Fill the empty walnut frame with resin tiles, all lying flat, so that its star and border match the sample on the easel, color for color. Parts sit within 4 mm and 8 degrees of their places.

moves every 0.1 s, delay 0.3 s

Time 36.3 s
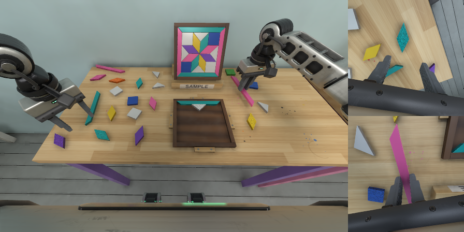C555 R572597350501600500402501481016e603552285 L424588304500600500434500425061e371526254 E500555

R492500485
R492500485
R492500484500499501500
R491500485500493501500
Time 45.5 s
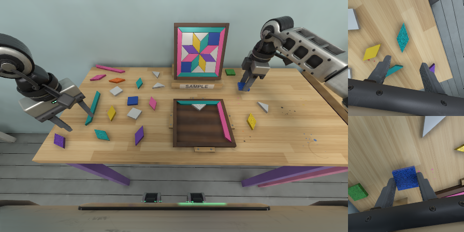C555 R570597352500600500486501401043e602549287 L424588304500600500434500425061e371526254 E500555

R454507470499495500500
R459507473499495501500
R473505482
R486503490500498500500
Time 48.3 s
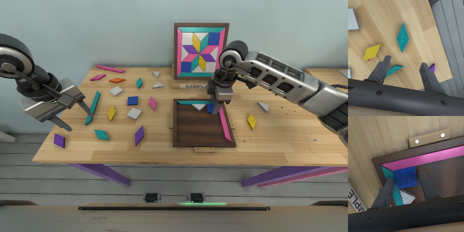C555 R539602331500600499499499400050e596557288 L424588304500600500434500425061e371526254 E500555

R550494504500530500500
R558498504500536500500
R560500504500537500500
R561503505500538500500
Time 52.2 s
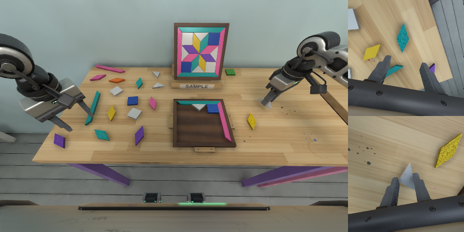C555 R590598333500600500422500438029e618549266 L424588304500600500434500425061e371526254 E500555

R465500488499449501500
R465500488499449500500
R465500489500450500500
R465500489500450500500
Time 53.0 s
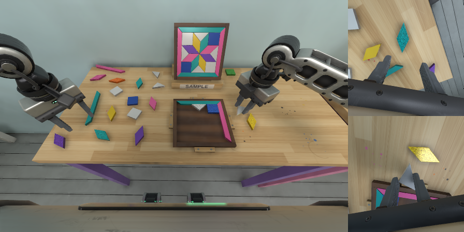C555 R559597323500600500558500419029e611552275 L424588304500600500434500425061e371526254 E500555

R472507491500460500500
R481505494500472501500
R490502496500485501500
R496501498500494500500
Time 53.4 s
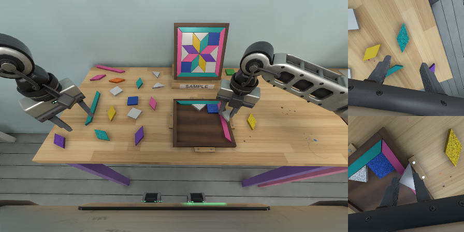C555 R544599318500600500598500478029e605554282 L424588304500600500434500425061e371526254 E500555

hold
hold
hold
R500501500
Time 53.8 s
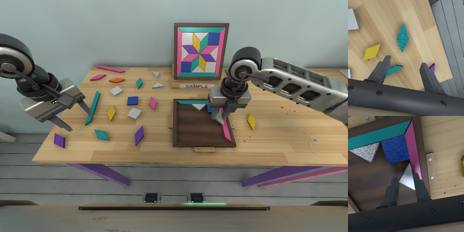C555 R540600316500600500600500499029e603554283 L424588304500600500434500425061e371526254 E500555

R500504500
R500505500
R500505500
R500505500
R501504500
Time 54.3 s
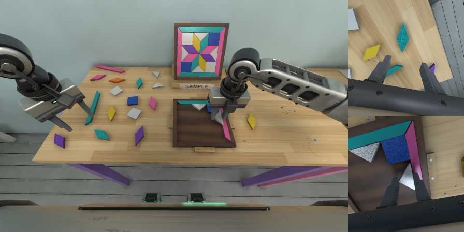C555 R540602316500600499600500499029e603555283 L424588304500600500434500425061e371526254 E500555

R501502500
R501501500
R500501500500500500510
R500500500500500500509
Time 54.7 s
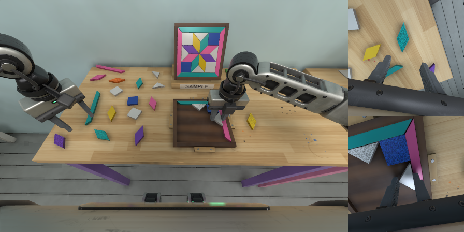C555 R540603316500600500600500499029e604555282 L424588304500600500434500425061e371526254 E500555

R500500500
hold
hold
hold
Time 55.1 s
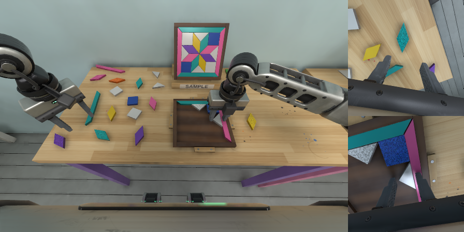C555 R540604316500600500600500499038e604555282 L424588304500600500434500425061e371526254 E500555

R500489500 L503503499500502500487
R501477500500500500509 L508508498500506500500
R508468498500503500500 L515517496500512500500
R518466496500507500500 L520524494500515500500
R533475492500512500500 L518524495500512500500
R546488488500516500500 L511519497500508500500
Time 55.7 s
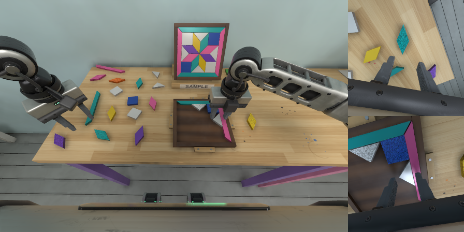C555 R541597316500600500600500498047e605552283 L426590303500600500429500429048e372526257 E500555

R554496486499519500500 L505510498
R556499486500520500500
R557500486500520499500 L500500500
R556500486500520499500
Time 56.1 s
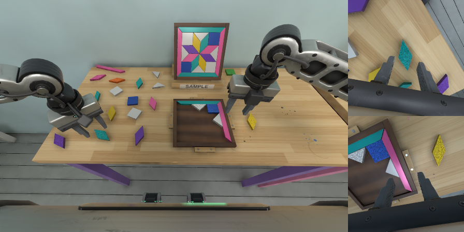C555 R557588312500600500598500478047e617545269 L432600301500600500419500442048e374528262 E500555

R552500487500519500500
R546500489500517500500
R532500492500511500500
R516500496499506500500
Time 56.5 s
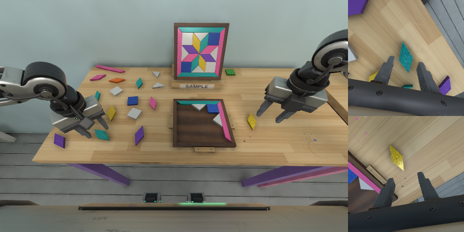C555 R582588306500600500586500450047e627535247 L433600301500600500419500442048e374528262 E500555

R506500499
hold
hold
hold
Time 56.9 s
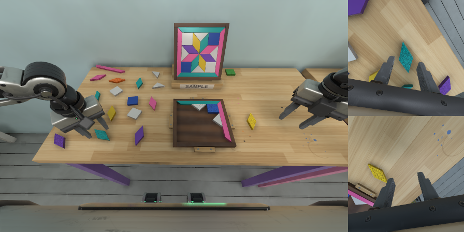C555 R593588303499600500578500437047e628531240 L433600301500600500419500442048e374528262 E500555

R500500500
hold
L500500501
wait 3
L500506500
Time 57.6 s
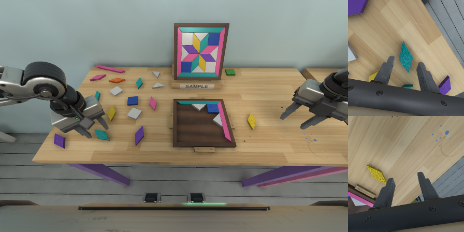C555 R594588303500600500578500437047e628531240 L432600301500600500419500442048e374528263 E500555

L500512500500501500500
L500514500
L500512500
L500508500
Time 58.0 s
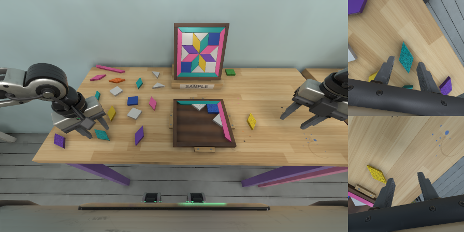C555 R594588303500600500578500437047e628530240 L432602301500600500419500442048e374529263 E500555

L500504500
hold
hold
L500500500500500500471
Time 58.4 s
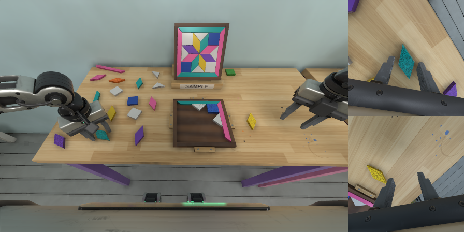C555 R594588303500600500578500437047e628530240 L433606301500600500418500442048e375530264 E500555

hold
hold
hold
hold
hold
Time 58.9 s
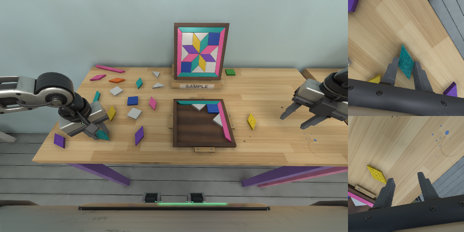C555 R594588303500600500578500437047e628530240 L433606301500600500418500442030e375530264 E500555

L500493500
L502487500500499500500
L509482502500496500500
L519481505500491500500
L535486510500482500500e519490535
L549493513500474500500
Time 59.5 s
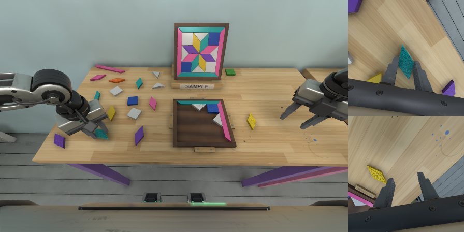C555 R594588303500600500578500437047e628531240 L433603301500600500419500441030e375529265 E500555

L557497516500471500500
L560499516500469499500
L561500515500468499500
L561500516500468499500e552501538
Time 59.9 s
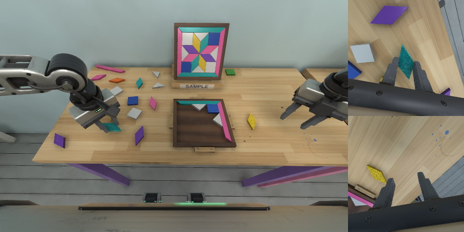C555 R594588303500600500578500437047e628531240 L447597305500600500436500423030e383526278 E500555

L561500516501469499500
L560500517501469500500
L560500517500468500500
L561501516500468499500
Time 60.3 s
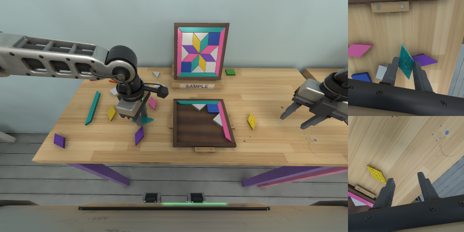C555 R594587303500600500578500437047e628531240 L477597313500600499484499401030e411527301 E500555

L561502517501468499500
L560504517501469500500
L556506516501471500500
L549507514501474499500
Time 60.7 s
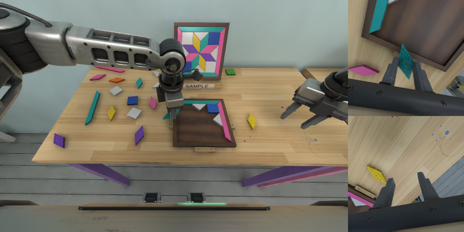C555 R594587303500600500578500437047e628530240 L504597320500600499531499405030e437529308 E500555

L532505510501482499500
L516503506501490499500
L505501504
L501501502
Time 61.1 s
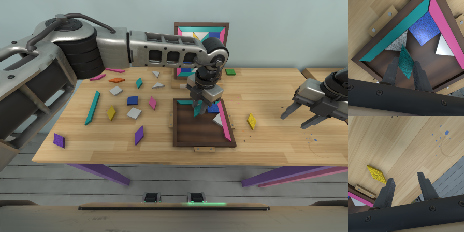C555 R594587303500600500578500437047e628530240 L527600325500600499566499425030e459533306 E500555

hold
hold
hold
L499502500
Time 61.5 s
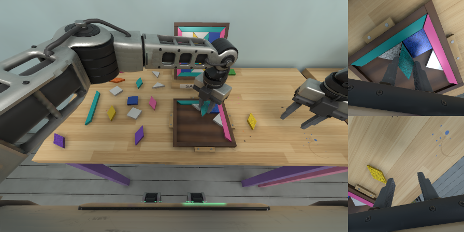C555 R594587303500600500578500437047e628530240 L529600327501600500570499429030e461533306 E500555

L499505500
L500506500
L500505501
L500504501
L501503502
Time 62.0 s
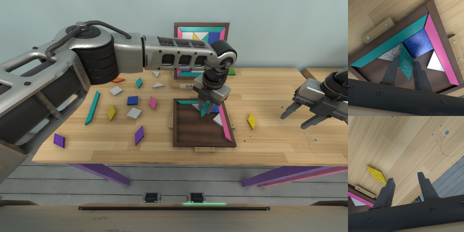C555 R594587303500600500578500437047e628530240 L529601327501600500570499429030e461534306 E500555

hold
L500501501500500500510
L500500501500500500508
hold
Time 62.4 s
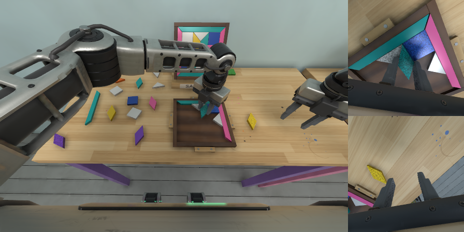C555 R594587303500600500578500437047e628530240 L529603327501600500570499429030e461535306 E500555

hold
hold
hold
L500494500
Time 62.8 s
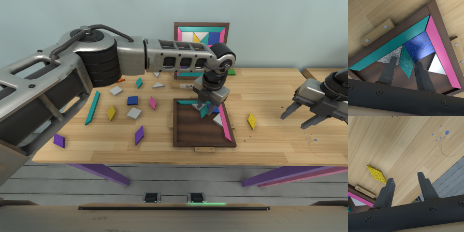C555 R594587303500600500578500437047e628530240 L529603327501600499570499429038e461535306 E500555

L498488500
L491484503500504501500
L481483507499510502500
L465487513498519503500
L451493519497527504462
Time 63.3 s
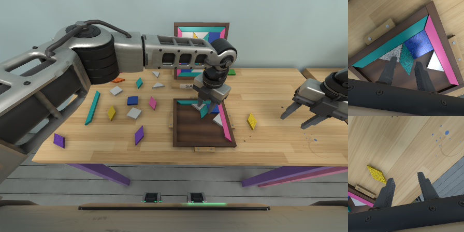C555 R594587303500600500578500437047e628530240 L528599328500600500568500427038e460533306 E500555

L443498522497532505500
L441500523498533506500
L440500524499533507500
L439500524499534507500
